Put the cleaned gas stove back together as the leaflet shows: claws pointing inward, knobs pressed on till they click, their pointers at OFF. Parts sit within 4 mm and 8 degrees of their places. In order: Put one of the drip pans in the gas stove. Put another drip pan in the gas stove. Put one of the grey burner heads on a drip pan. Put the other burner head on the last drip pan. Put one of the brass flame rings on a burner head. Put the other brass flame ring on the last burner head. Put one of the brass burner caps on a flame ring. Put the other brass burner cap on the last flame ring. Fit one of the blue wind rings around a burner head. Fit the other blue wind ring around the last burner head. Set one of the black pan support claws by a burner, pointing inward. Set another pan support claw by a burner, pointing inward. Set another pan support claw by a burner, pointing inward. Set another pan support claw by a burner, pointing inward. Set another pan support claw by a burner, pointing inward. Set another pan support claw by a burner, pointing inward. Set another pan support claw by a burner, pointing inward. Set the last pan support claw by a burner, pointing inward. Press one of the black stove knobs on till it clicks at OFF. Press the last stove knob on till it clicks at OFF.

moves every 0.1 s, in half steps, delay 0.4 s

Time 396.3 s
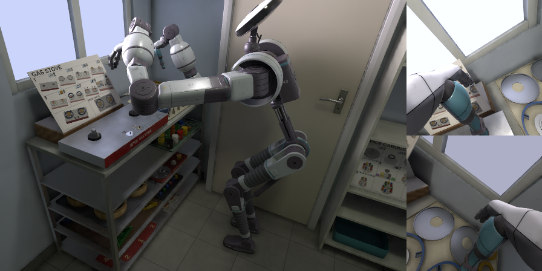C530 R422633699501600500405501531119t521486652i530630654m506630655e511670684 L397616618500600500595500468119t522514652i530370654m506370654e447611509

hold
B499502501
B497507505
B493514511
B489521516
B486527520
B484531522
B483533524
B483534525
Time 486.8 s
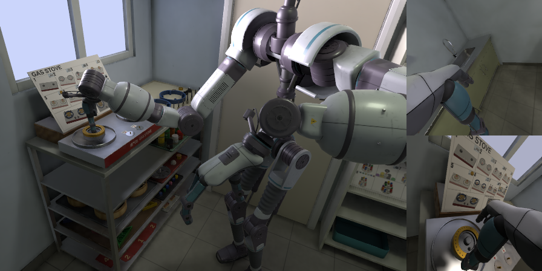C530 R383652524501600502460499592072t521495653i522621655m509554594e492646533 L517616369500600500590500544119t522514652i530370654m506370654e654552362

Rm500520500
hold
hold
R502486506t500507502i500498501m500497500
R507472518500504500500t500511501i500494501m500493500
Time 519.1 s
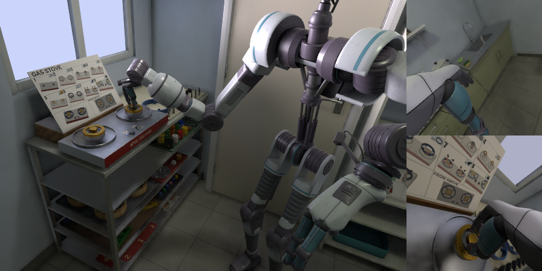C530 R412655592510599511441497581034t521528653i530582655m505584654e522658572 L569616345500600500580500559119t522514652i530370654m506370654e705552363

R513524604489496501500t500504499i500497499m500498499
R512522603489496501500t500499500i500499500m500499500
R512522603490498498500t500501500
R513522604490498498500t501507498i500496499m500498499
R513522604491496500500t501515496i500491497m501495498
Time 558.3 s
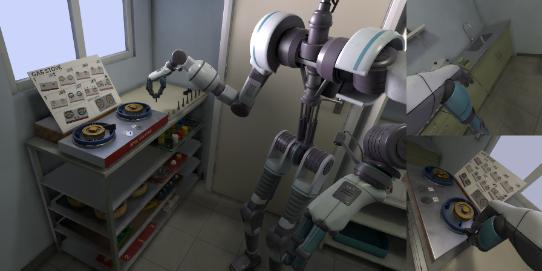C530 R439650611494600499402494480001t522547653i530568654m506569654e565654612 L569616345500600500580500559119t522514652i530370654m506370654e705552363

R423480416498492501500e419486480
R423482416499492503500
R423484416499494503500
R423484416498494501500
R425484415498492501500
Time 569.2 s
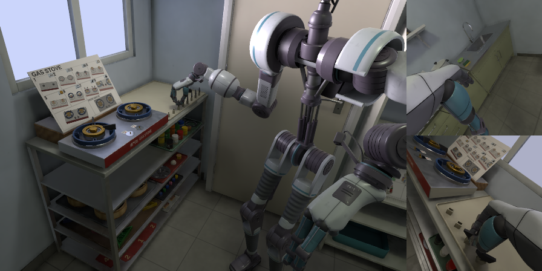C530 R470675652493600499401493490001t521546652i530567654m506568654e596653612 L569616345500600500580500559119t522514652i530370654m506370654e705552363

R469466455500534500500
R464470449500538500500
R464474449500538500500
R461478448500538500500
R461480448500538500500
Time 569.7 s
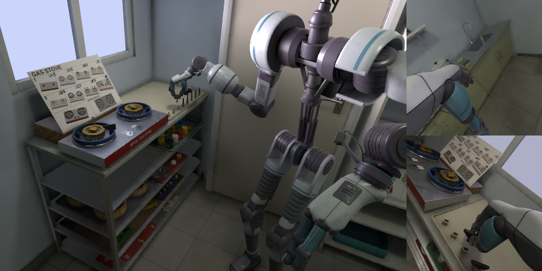C530 R467663648493600500400493500001t521546652i530567654m506568654e592653612 L569617345500600500580500559119t522514652i530370654m506370654e705552363

R463480447500538500500
R463480447502536499500
R463480447502536499500
R461480448500538500500
R461480448500538500500
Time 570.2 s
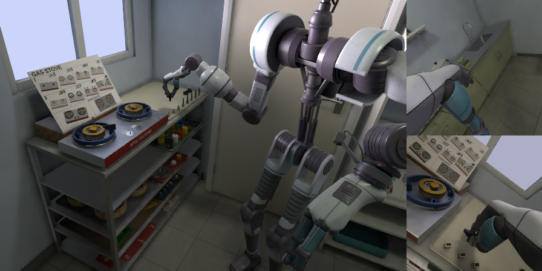C530 R457657634494600502406493535001t521546652i530567654m506568654e580660602 L569616345500600500580500559119t522514652i530370654m506370654e705552363

R460480447502538499500
R462480446502536499500
R461480448500536500500
R461484448499536498500
R461488448499536498500
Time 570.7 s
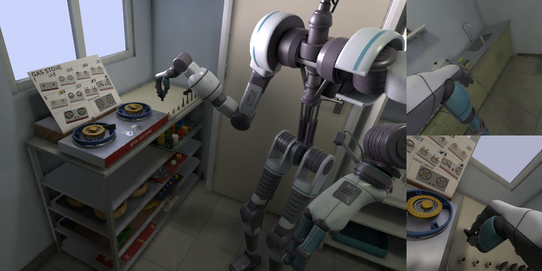C530 R447651621494600504424493565001t521546652i530567654m506568654e563665590 L569616345500600500580500559119t522514652i530370654m506370654e705552363

R465496451501532497500
R467504456502526499500t503519494e449498439
R477512469500516500500e469502437
R488516482e488506448
R497512495500502500500e498506462
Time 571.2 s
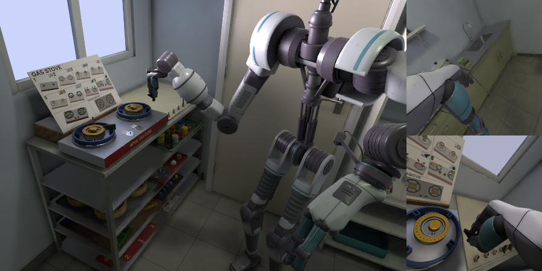C530 R437647607496600505450493586001t521546652i530567654m506568654e542665578 L569616345500600500580500559119t522514652i530370654m506370654e705552363

R499508498e498504467
Re496502471
Re497502472
hold
hold
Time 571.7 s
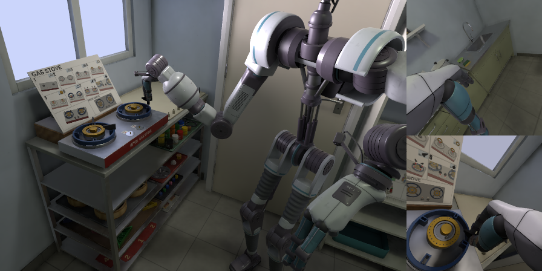C530 R432649600498600506462493592001t521546653i530567654m506568654e535665564 L569617345500600500580500559119t522514652i530370654m506370654e705552363

hold
hold
R498510501499502498500
R496520502498504496500
R497522499
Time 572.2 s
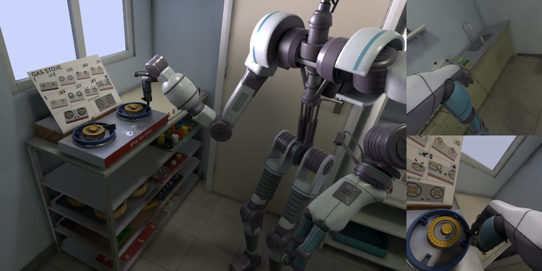C530 R432650600498600506462493592001t521546653i530567654m506568654e534665559 L569616345500600500580500559119t522514652i530370654m506370654e705552363

R500518500
R500514500
R500510500
hold
R500502500
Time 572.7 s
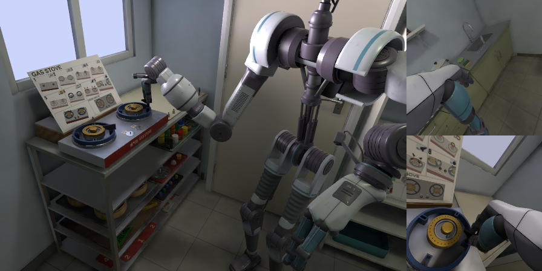C530 R431653600499600505464495593001t521546653i530567654m506568654e534666558 L569616345500600500580500559119t522514652i530370654m506370654e705552363

hold
hold
R500508500
R500518500t503515495i500490496m500496498
R500520500t501505499i500497499m500498500
R500516500t500499500i500501500m500501500
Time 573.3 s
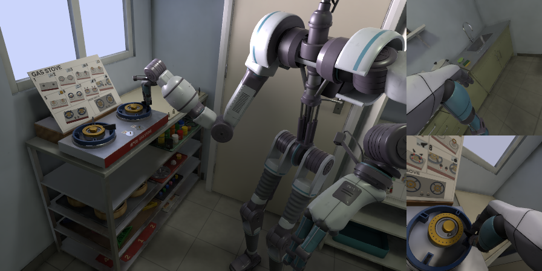C530 R431655600499600505464495593001t521546653i530567654m506568654e536666558 L569616345500600500580500559119t522514652i530370654m506370654e705552363

hold
Rt500499500
Ri500501500m500501500
Rt500498500i500503500m500503500
Rt500494500i500509500m500506500
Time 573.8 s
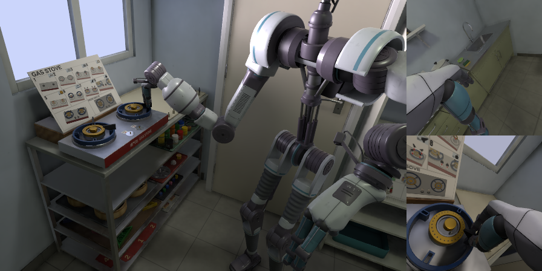C530 R431659600499600505464495593003t522545653i530568655m506569655e538667557 L569616345500600500580500559119t522514652i530370654m506370654e705552363

Ri500507500m500506500
Rt500497500
R500498500t500501500
R500490500t500501500
R500480500
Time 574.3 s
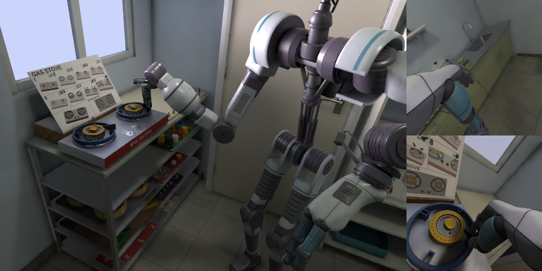C530 R431659600499600505464495593011t521541653i530572655m506573654e538667557 L569616345500600500580500559119t522514652i530370654m506370654e705552363

R500470500
R502464504t500499500i500501500m500501500
R512460518498494501500
R524466537498486501500
R537484553500474500500e537506553
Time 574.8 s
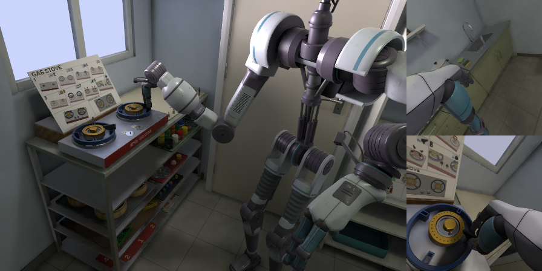C530 R431657600499600505464495593017t521539653i530577655m506577654e537666557 L569616345500600500580500559119t522514652i530370654m506370654e705552363

R543498563500466500500e558510562
R547508570500462500500
R548512568500462500500
R547514566501462502500
R547514566501462502500
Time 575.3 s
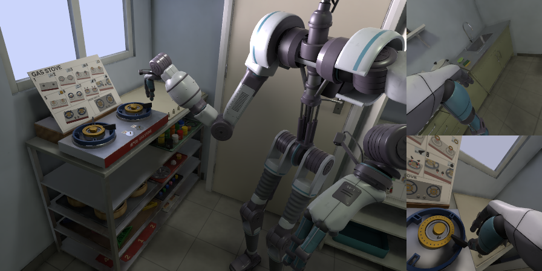C530 R436649606498600505454495589019t521538653i530578655m506577654e538666563 L569616345500600500580500559119t522514652i530370654m506370654e705552363

R548514568500462500500
R546516568500462500500
R546516568498460501500
R548516568498460501500
R548514568499462503500
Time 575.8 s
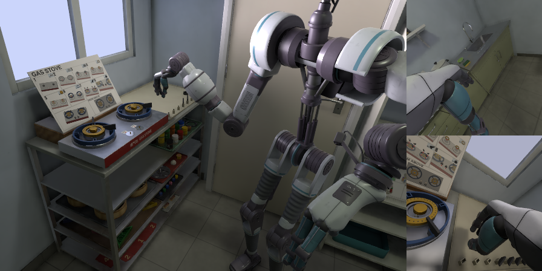C530 R448652624496600505426494568019t521538653i530578655m506578654e556668579 L569616345500600500580500559119t522514652i530370654m506370654e705552363

R546516568501462502500
R545516567500462500500
R545518567498462501500
R545520567498462501500
R543522563500464500500
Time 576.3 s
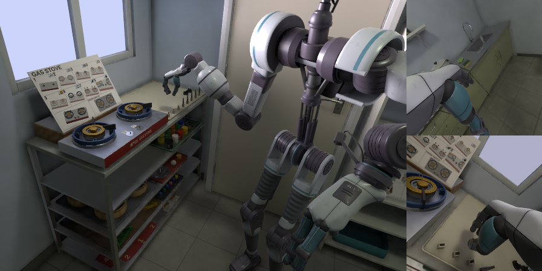C530 R460656642495600503407494537019t521538653i530578655m506578654e574664594 L569616345500600500580500559119t522514652i530370654m506370654e705552363

R537528555500468500500
R531532545498474501500e517484523
R520530528500486500500
R508524514500494500500
R503514505
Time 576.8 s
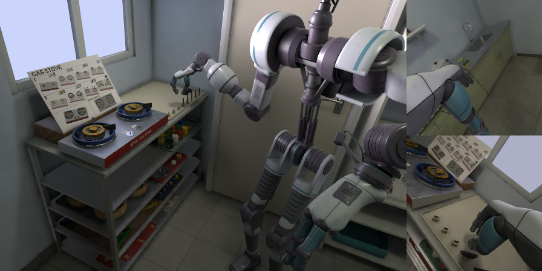C530 R472660660494600501400494503019t521538653i530578655m506578654e587656608 L569616345500600500580500559119t522514652i530370654m506370654e705552363

R501506502
R501504502
hold
hold
hold
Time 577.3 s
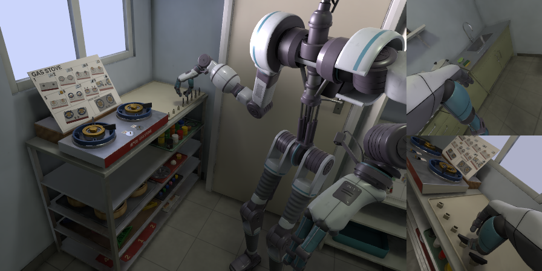C530 R477667666493600499401493490019t521538653i530578655m506578654e590654611 L569616345500600500580500559119t522514652i530370654m506370654e705552363

hold
R500514496
R499530494
R497536495
R499532498t500502500i500498500m500499500
R500526500t500505500i500495500m500495500
